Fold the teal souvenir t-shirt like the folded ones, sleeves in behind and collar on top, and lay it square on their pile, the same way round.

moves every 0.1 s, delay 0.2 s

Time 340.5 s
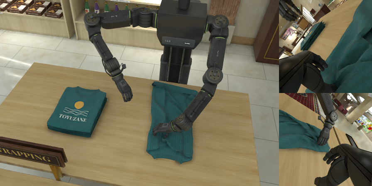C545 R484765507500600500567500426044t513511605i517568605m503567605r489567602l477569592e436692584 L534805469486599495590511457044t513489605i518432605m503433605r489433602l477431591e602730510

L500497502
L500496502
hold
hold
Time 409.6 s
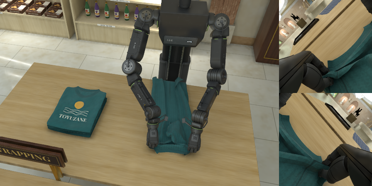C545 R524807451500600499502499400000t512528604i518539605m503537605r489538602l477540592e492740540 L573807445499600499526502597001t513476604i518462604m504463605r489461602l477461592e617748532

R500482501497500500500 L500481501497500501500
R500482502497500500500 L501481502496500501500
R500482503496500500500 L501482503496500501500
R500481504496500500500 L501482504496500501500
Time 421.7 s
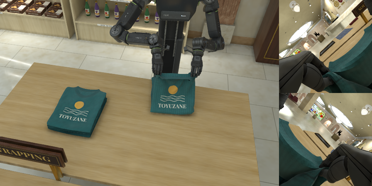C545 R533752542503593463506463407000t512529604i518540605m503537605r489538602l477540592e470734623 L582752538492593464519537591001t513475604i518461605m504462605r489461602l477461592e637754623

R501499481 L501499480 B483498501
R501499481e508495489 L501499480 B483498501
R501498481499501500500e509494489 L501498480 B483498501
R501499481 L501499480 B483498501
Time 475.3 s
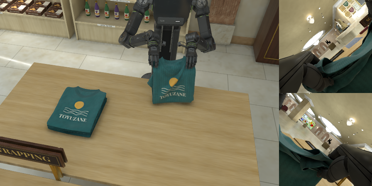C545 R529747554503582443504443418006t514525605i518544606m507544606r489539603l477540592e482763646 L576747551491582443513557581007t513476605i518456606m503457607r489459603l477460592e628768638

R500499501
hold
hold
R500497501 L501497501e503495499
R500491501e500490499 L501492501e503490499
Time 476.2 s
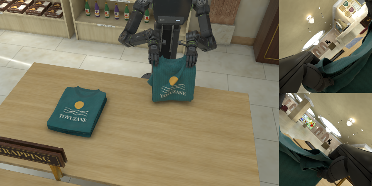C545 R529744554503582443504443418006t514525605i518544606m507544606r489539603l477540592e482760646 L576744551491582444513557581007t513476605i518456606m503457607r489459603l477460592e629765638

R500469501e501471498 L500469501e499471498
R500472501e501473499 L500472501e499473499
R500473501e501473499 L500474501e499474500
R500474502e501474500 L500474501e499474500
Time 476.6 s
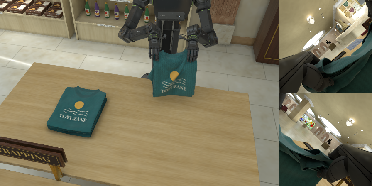C545 R529733554503582443504443418006t514525605i518544606m507544606r489539603l477540592e482751645 L576733551491582444513557581007t513476605i518456606m503457607r489459603l477460592e629755637

R500473502e501473500 L501473502e500473500
R500472502e501472499 L501472502e500472500
R500472501e501472499 L501472502e500472500
R501474501e501473500 L500474501e500473500
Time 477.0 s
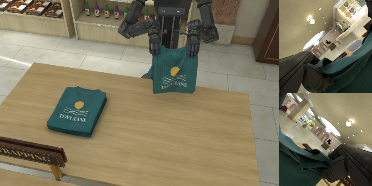C545 R529724554503582443504443418006t514525605i518544606m507544606r489539603l477540592e482742645 L576724551491582444513557581007t513476605i518456606m503457607r489459603l477460592e629747637

R500479501e501475501 L500479501e500476502
R500486502e500483501 L500486501e500483502
R500493502
hold
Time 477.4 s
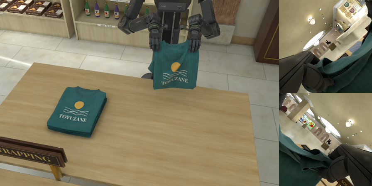C545 R529716554503582443504443418006t514525605i518544606m507544606r489539603l477540592e482733645 L576716551491582444513557581007t513476605i518456606m503457607r489459603l477460592e629738637

hold
hold
hold
hold
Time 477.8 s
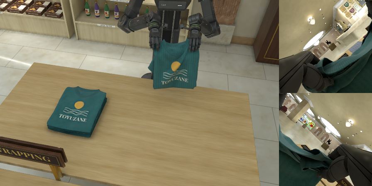C545 R529716554503582443504443418006t514525605i518544606m507544606r489539603l477540592e481731646 L576716551491582444513557581007t513476605i518456606m503457607r489459603l477460592e629736638

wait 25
B502496499
B505489498
B509482497
B513475496
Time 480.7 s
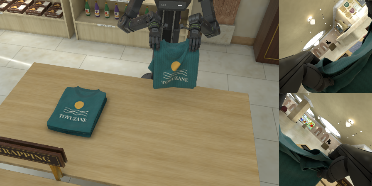C545 R529715554502582443504443418006t514525605i518544606m507544606r489539603l477540592e481731646 L576715551491582444513557581007t513476605i518456606m503457607r489459603l477460592e628736637

B516468494
B519462493
B522457492
R499499502 B524451491
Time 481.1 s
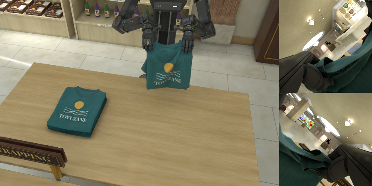C545 R516715549502582443503443418006t514525605i518544606m507544606r489539603l477540592e469731642 L563716546490582444514557581007t513476605i518456606m503457607r489459603l477460592e617736632

B526447490
B528443490
B529440489
B530437488
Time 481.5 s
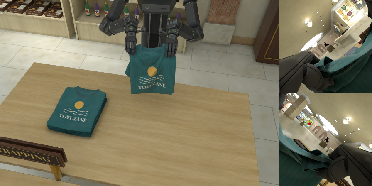C545 R491716542500582443501443418006t514525605i518544606m507544606r489539603l477540592e446731636 L538716537488582444516557581007t513476605i518456606m503457607r489459603l477460592e593736622

B531436488
B532436488
B532436488
B531437489
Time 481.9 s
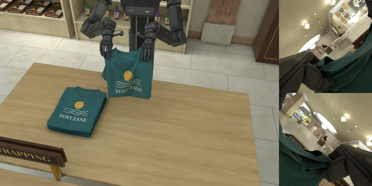C545 R457716533498582443498443418006t514525605i518544606m507544606r489539603l477540592e416731628 L504715527487582445519557580007t513476605i518456606m503457607r489459603l477460592e563736609

B530438489
B529441489
B528444490
B526449491
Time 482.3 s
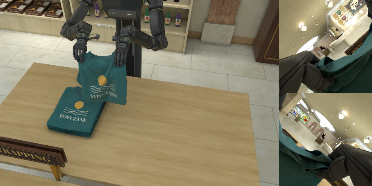C545 R422716525496582443496443418006t514525605i518544606m507544606r489539603l477540592e385731622 L469716517485582445522557579007t513476605i518456606m503457607r489459603l477460592e531736597

B523453491
B520459492
B517465494
B515471495
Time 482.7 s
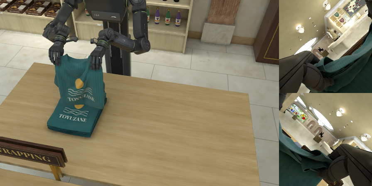C545 R393716519495582443493443418006t514525605i518544606m507544606r489539603l477540592e359731617 L439716510483582446524557579007t513476605i518456606m503457607r489459603l477460592e504736588

B511477496
B508485497
B504492498
hold
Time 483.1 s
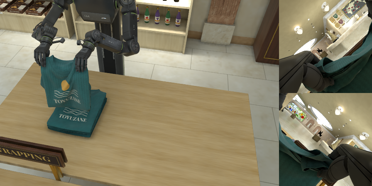C545 R376716516494582443492443418006t514525605i518544606m507544606r489539603l477540592e344731614 L423715506483582446525557578007t513476605i518456606m503457607r489459603l477460592e489736584

hold
hold
hold
hold
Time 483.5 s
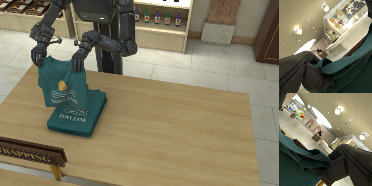C545 R374715516494582443492443418006t514525605i518544606m507544606r489539603l477540592e342731614 L420715506482582446525557578007t513476605i518456606m503457607r489459603l477460592e486736583

hold
hold
hold
hold
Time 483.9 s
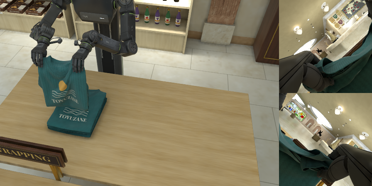C545 R374716516494582443492443418006t514525605i518544606m507544606r489539603l477540592e342731614 L420716506482582446526557578007t513476605i518456606m503457607r489459603l477460592e486736583

hold
hold
hold
hold
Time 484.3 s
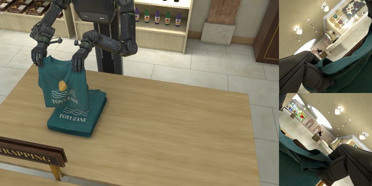C545 R374716516494582443492443418006t514525605i518544606m507544606r489539603l477540592e342731614 L420715506482582446526557578007t513476605i518456606m503457607r489459603l477460592e486736583

hold
hold
R500499500 L500499500
R500499499 L500499499
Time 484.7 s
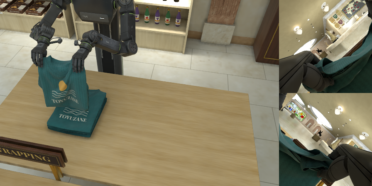C545 R374716516494582443492443418006t514525605i518544606m507544606r489539603l477540592e342731614 L420715506482582446526557578007t513476605i518456606m503457607r489459603l477460592e486736583

R501499497 L500499496
R501499495 L501499494
R501499491 L501499491
R501499489 L501499489
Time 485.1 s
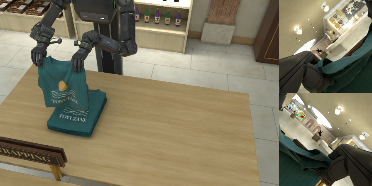C545 R374716515494582443492443418006t514525605i518544606m507544606r489539603l477540592e342731614 L420716505482582446526557578007t513476605i518456606m503457607r489459603l477460592e486735583

R501500487 L501500486
R500500487500501500500 L501500485500501500500
R500500486 L501500485
R500500486 L501500485
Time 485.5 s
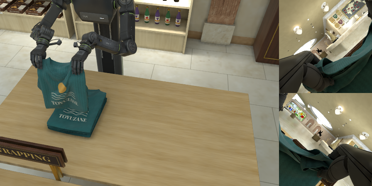C545 R374716511494582443492443418006t514525605i518544606m507544606r489539603l477540592e344730612 L420716501482582446526557578007t513476605i518456606m503457607r489459603l477460592e485734582

R500500486 L500501486
R499500487 L500501486
R499501487 L499501487
R499501488 L500501487
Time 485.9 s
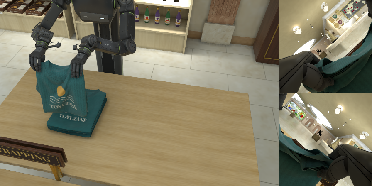C545 R374716506493582443491443418006t514525605i518544606m507544606r489539603l477540592e346728609 L420716495482582446526557578007t513476605i518456606m503457607r489459603l477460592e484732580

R499501488499501500500 L499501487499501500500
R499502488 L500501487
R500502488 L499502487e497490494
R499502488 L499502487e499488493
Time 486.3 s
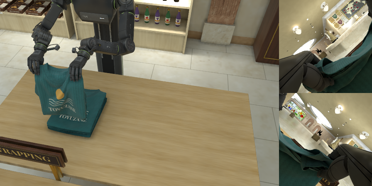C545 R373717501493582443491443418006t514525605i518544606m507544606r489539603l477540592e348727607 L419717490482582446526557578007t513476605i518456606m503457607r489459603l477460592e482730579

R499502488 L499502488e500487493
R498502488 L499502488e499487493
R499503489 L499504489
R498505489 L499505489
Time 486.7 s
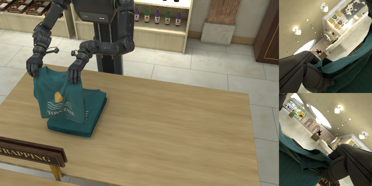C545 R372718496493582443490442419006t514525605i518544606m507544606r489539603l477540592e350725605 L418718485481582446527557577007t513476605i518456606m503457607r489459603l477460592e482726577

R498506490 L499507490
R498508491 L499507491
R499507492 L499507492
R499507494 L499506494
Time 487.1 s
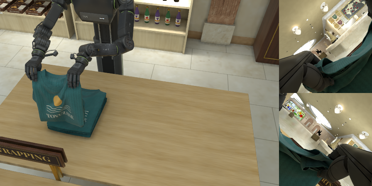C545 R371720492493582443490443419006t514525605i518544606m507544606r489539603l477540592e352724603 L418720481481582446527557577007t513476605i518456606m503457607r489459603l477460592e480724576

R499504496500501500500 L499504496
R499502499
R500500500 L500501500
hold
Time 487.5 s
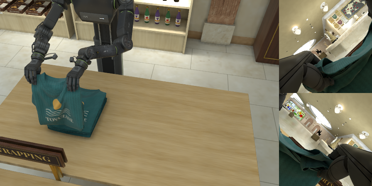C545 R371723489493582443490442419006t514525605i518544606m507544606r489539603l477540592e354723602 L417723478481582446527557577007t513476605i518456606m503457607r489459603l477460592e479723575

hold
hold
R500499502
hold
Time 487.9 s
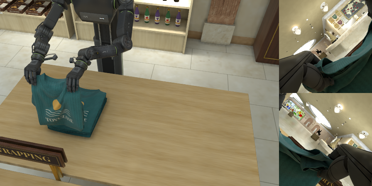C545 R371723489492582443490442419006t514525605i518544606m507544606r489539603l477540592e354723602 L417723478481582446527557577007t513476605i518456606m503457607r489459603l477460592e478723575

R500499503 L501498502
L501498503
hold
hold
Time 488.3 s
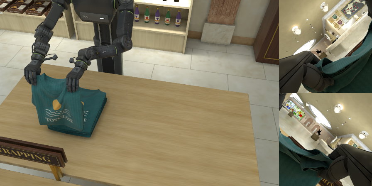C545 R371723489492582443490442419006t514525605i518544606m507544606r489539603l477540592e354723602 L417723478481582446527557577007t513476605i518456606m503457607r489459603l477460592e478723575

hold
R500499502
hold
hold
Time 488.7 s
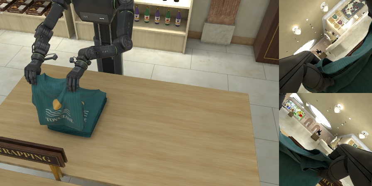C545 R371723489492582443490442419006t514525605i518544606m507544606r489539603l477540592e354723602 L417723478481582446527558577007t513476605i518456606m503457607r489459603l477460592e478723575

hold
R500500502 L500500501
R500502502 L500502501
R500503501 L500503501
R499505501 L500505502
R500507501 L500507502
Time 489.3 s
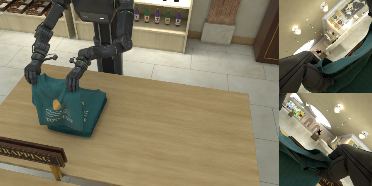C545 R371723489492582443490442419006t514525605i518544606m507544606r489539603l477540592e354723602 L417724478481582446527557577007t513476605i518456606m503457607r489459603l477460592e478723575

R500509501 L500509502500501500500
R500510502 L500510501
R500512503 L500511502
R500513505 L501513504
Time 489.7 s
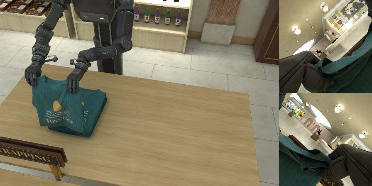C545 R371726489492582443489442419006t514525605i518544606m507544606r489539603l477540592e354724603 L417726478481582446527557577007t513476605i518456606m503457607r489459603l477460592e478724576

R501514508 L502514509499500501500
R502515512499500500500 L503515512
R502515515 L503515515
R502515516498500500500 L503515516499500500500
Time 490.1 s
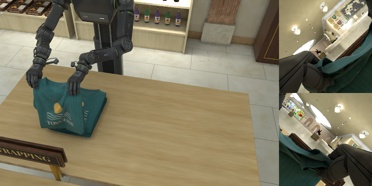C545 R371731490492582443490442419006t514525605i518544606m507544606r489539603l477540592e354727604 L417731479480582446527558577007t513476605i518456606m503457607r489459603l477460592e479727577

R502515516 L503515516498500500500
R503514516498500500500e495513512 L502514516
R503514516 L503514516498500501500
R503513517498500500500 L503513517
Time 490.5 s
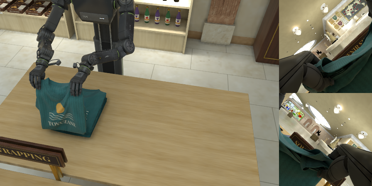C545 R372736495492581441490441420006t514525605i518544606m507544606r489539603l477540592e353733608 L418736484480580444527559576007t513476605i518456606m503457607r489459603l477460592e481733581

R503513518 L503513518498500501500
R503513518498500500500 L503513518
R503513518 L503513518498500500500
R503513517498500500500 L503513517498500500500
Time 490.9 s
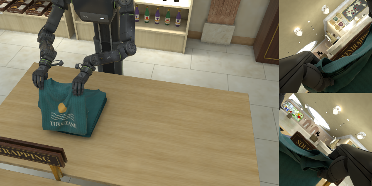C545 R373741500492579440490439421006t514526605i518544606m507544606r489539603l477540592e352738613 L419741489479579443526561575007t513476605i518456606m503457607r489459603l477460592e484738585

R503513517498500500500 L503513517
R503513517498500500500 L503513517498500501500
R503514517498500500500 L504513517
R503514517498500500500 L503514517498500501500e507511514
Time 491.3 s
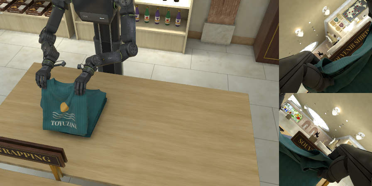C545 R374746506492578438490437423006t514526605i518544606m507544606r489539603l477540592e351743618 L420746494479578441526563574007t513476605i518456606m503457607r489459603l477460592e486744590

R503514517498500501500 L503514517498500501500
R503513517498500501500 L503514517498500500500
R503514516498500500500 L503514517498500500500
R503514516498500500500 L503513516498500500500
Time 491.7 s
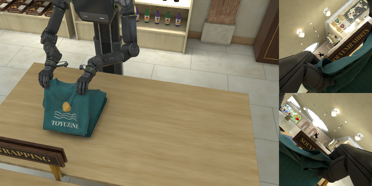C545 R375750511492576436490435424006t514526605i518544606m507544606r489539603l477540592e351747624 L421751500478576439525565572007t513476605i518456606m503457607r489459603l477460592e489748595

R502514517498500500500 L503514517497500501500
R502513517497500500500 L503514517
R502514517 L503514517498500501500
R503514516497500500500 L503514516498500501500
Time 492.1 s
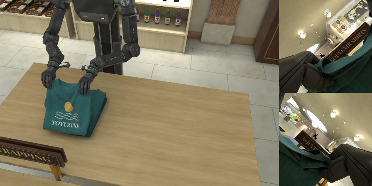C545 R376755516492575434490434426006t514526605i518544606m507544606r489539603l477540592e352751630 L423755505478575437525567570007t513476605i518456606m503457607r489459603l477460592e491752600

R503514516 L503514516498500501500
R503514516498500500500e501508516 L503514516497500500500
R503514517498500500500 L503514517
R503514517497500501500 L503514517497500501500
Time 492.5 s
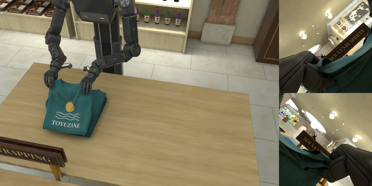C545 R377760521491573432490432428006t514526605i518544606m507544606r489540603l477540592e354755636 L424760510477573436524568569007t513476605i518456606m503457607r489459603l477460592e492756607

R503514517 L503513517
R503514516497500500500 L503514516497500501500
R503514516497500500500 L503514516
R503514516 L503514516497500501500
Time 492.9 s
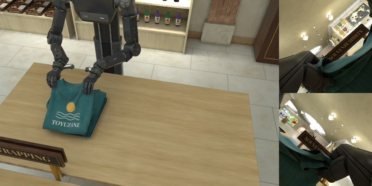C545 R379765526491571430491430430006t514526605i518544606m507544606r489540603l477540592e355758642 L425765515476571434523571567007t513476605i518456606m503457607r489459603l477460592e492760614

R503514516498500500500 L503514517
R503514517497500500500 L503514517497500501500
R503514517 L503514516
R503514516497500501500 L502514516498500501500
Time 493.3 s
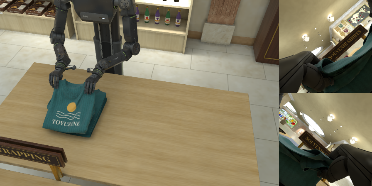C545 R380770531491569428491428432006t514526605i518544606m508544606r489540603l477540592e358761648 L426770520476569432522573565007t513476605i518456606m503457607r489459603l477460592e491763621

R502513515 L503513515498500500500
R502513514498500500500m497487493 L502512514498500501500
R502511513498500500500 L502510513498500500500
R502509512498500500500 L502509512498500500500
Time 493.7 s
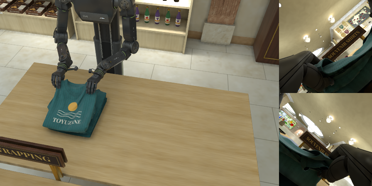C545 R381775536490567426492426434006t514526605i518544606m507544606r489540603l477540592e362764655 L427775525475567430522574563007t513476605i518456606m503457607r489459603l477460592e489765629

R502508510e505503510 L502508510498500500500e493503514
R502507509499500500500i497476488 L502508509
R502505507499500500500 L502506507
R501504506499500500500 L501505506499500501500
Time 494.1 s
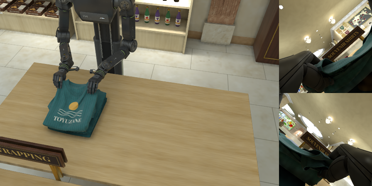C545 R381778540491565425492424435005t513526605i518545606m502544606r489540603l477540592e365765659 L428778528475565429522576562007t513476605i518456606m503457607r489459603l477460592e486766636

R501503505 L501502505
L501501504
hold
hold
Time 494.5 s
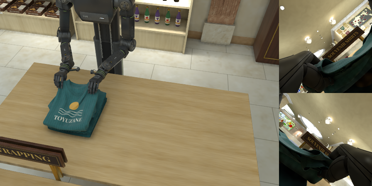C545 R382780541491565424492424436005t513526605i518545606m502544606r489540603l477540592e366766661 L428780530474565428521576561007t513476605i519456606m503457607r489459603l477460592e484767639

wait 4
R500499500
hold
hold
hold
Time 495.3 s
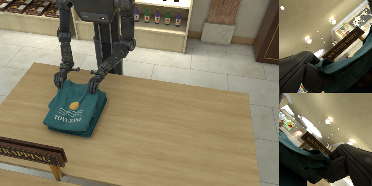C545 R382780541491565424492424436005t513526605i518545606m502544606r489540603l477540592e367766662 L428780530474565428521576561007t513476605i519456606m503457607r489459603l477460592e484767640

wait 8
Le505499496
Le513498492
Le521497486
R501500502 Le523497485
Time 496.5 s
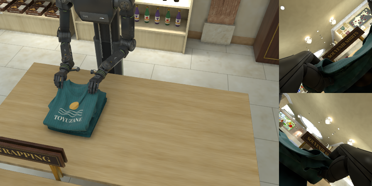C545 R382780541491565424492424436005t513526605i518545606m502544606r489540603l477540592e367766661 L428780530474565428521576561007t513476605i519456606m503457607r489459603l477460592e484767639

R501501502499500500500e497500500 L501500502e518498489
R501502504e495499500 L501502504499500500500e512499495
R501503506e494499501 L502503506e507499500
R502504508499500500500e497499504 L502504508498500500500e504500504
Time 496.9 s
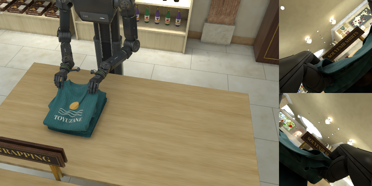C545 R382780541490564424492424436005t513526605i518545606m502544606r489540603l477540592e367765662 L428780530474565428521576561007t513476605i519456606m503457607r489459603l477460592e491766635

R503506510498500500500e501500506 L503506509e503500507
R504508511e504501508 L503507510498500501500e503501508
R504509511498500500500 L504508510e504500507
R503508510498500501500 L504508510498500500500e506500506
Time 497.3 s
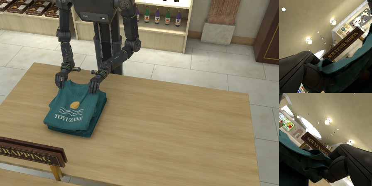C545 R383782544490563423492423437005t513526605i518545606m502544606r489540603l477540592e365765663 L429782533474563427521577560007t513476605i519456606m503457607r489459603l477460592e493766636

R503508510497500501500 L504509510498500500500e506500505
R503509510 L503509510498500500500e506500505
R503509509498500500500 L503509510498500501500e506499503
R503509509498500500500 L503509510498500501500e507499502
